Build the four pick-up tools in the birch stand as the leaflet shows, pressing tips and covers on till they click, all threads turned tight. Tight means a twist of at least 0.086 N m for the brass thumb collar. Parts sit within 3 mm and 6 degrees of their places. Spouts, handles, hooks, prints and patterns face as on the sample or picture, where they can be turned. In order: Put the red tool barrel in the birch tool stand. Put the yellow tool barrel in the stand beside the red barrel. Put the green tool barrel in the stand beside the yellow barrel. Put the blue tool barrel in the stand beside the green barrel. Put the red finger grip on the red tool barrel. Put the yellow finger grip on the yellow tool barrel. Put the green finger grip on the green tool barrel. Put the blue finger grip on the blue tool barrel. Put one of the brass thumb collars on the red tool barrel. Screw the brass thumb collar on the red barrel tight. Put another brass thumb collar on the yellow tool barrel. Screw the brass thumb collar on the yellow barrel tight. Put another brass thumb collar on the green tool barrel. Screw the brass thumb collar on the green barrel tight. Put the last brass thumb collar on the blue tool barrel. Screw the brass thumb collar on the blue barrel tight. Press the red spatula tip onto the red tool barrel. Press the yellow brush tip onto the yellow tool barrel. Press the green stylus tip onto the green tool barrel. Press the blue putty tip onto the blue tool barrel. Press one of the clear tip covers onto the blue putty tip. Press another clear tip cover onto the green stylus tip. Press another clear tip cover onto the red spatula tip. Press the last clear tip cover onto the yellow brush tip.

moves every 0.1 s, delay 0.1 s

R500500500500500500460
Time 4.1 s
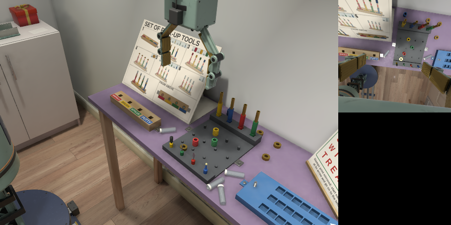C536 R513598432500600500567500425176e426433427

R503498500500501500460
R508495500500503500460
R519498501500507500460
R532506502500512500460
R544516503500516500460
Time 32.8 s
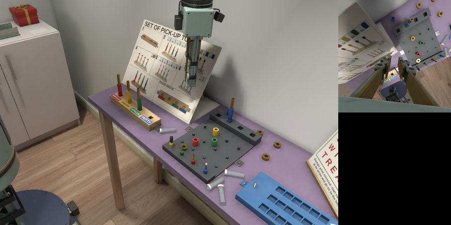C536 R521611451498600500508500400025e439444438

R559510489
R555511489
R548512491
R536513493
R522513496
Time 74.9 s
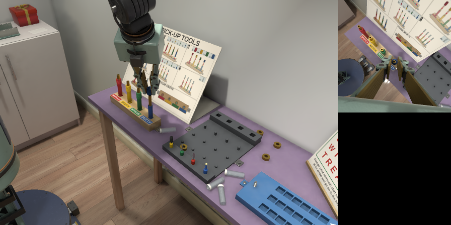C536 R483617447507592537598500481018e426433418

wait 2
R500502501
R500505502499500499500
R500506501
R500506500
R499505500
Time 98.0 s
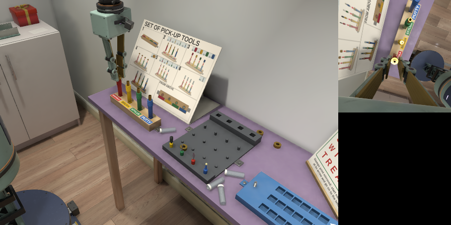C536 R451624485500600500434500425023e411430465

R500500500500542500500
R500500500500542500500
R500500500500541500500
R500500500500541500500
R500500500500542500500
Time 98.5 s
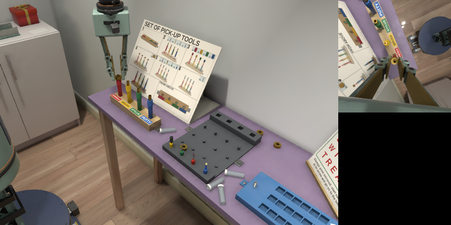C536 R451624485500600500400500491023e412430465

R500500500500542500500
R500500500500542500500
R500500500500542500500
R500500500500536500510
R500500500500521500508
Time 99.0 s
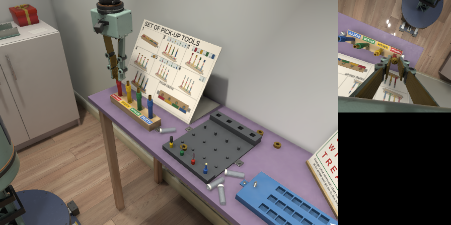C536 R451624485500600500422500563023e412430464

R500500500500507500500
hold
R500500500500495500500
R500500500500479500500
R500500500500465500500
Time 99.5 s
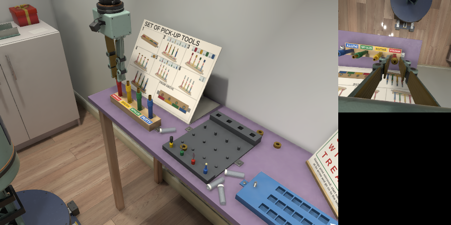C536 R451624485500600500435500576032e412430464

R500500500500458500500
R500500500500458500500
R500500500500458500500
R500500500500458500500
R500500500500458500500
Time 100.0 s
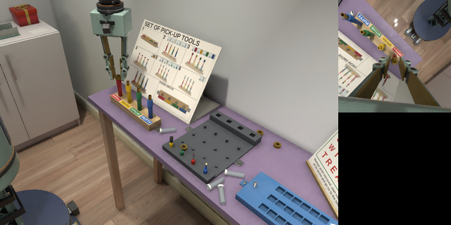C536 R451624485500600500401500514032e412430465

R500500500500458500500
R500500500500458500500
R500500500500458500500
R500500500500458500500
R500500500500458500500
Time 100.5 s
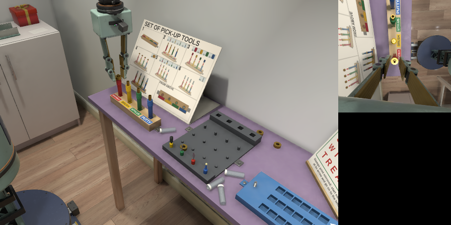C536 R451624485500600500415500448032e412430465

R500500500500458500500
R500500500500458500500
R500500500500458500500
R500500500500458500500
R500500500500458500500
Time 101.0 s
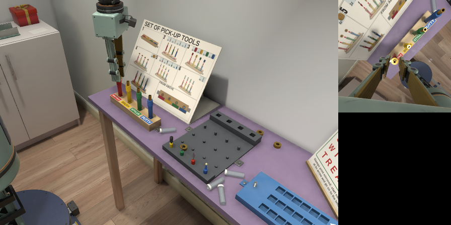C536 R451624485500600500482500402032e412430465

R500500500500458500500
R500500500500458500500
R500500500500458500500
R500500500500458500500
R500500500500458500500
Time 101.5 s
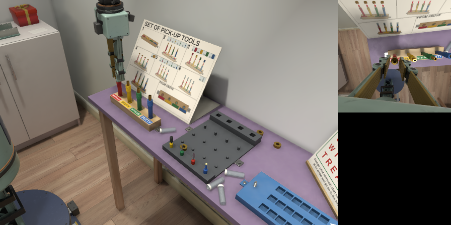C536 R451624485500600500549500413032e412430465

R500500500500458500500
R500500500500458500500
R500500500500458500500
R500500500500458500500
R500500500500458499500
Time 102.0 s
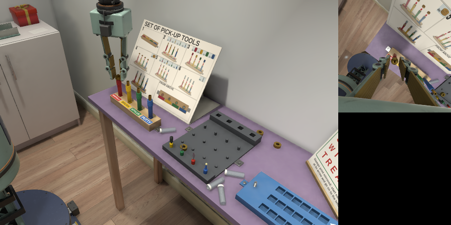C536 R451624485500600500596500471032e412430464

R500500500500458499500
R500499500500458500500
R500500499500459500500
R500500499500458500500
R500500500500458500500
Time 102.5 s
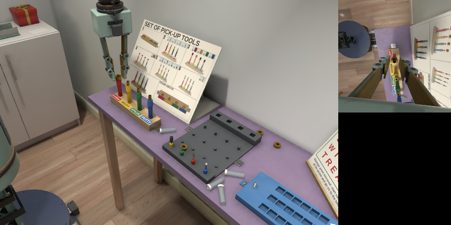C536 R451624485500600500585500552032e411430464

R500500500500458500500
R500500500500458500500
R500500500500458500500
R500500500500458500500
R500500500500458500500
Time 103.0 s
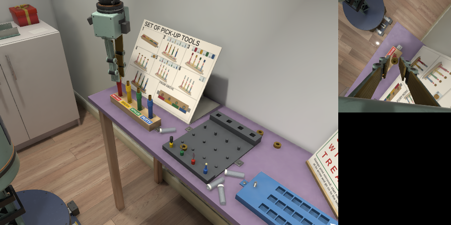C536 R451624485500600500525500597032e412430464

R500500500500466500500
R500500500500482500500
hold
hold
R500500500500500500468
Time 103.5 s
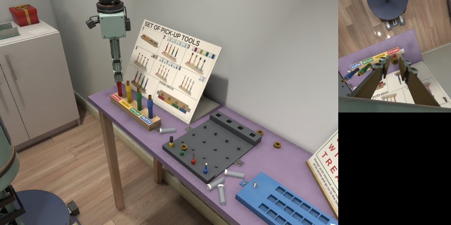C536 R451624485500600500478500598032e412430464

hold
hold
hold
hold
hold
